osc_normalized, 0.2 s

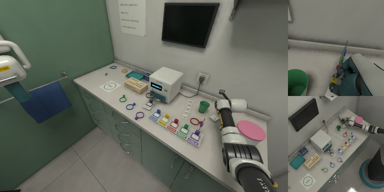R 630 -554 71, 36 19 -91, 49 -87 1, 1, tips 15 35 124, 16 59 125, 6 44 72, -10 40 64, -21 39 57. Base. Camera 78 -8 669, 77 -2 -64, -3 -100 0

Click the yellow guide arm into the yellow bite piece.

[-0.003, -0.002, 0.015, 0.000, 0.000, 0.000, 0.99, 0.000, 0.000, 0.000, 0.000, 0.000, 0.000, 0.000, 0.001, -0.014, 0.000, 0.000, -0.011, 0.000, 0.007, -0.005, 0.000, 0.000, 0.000]
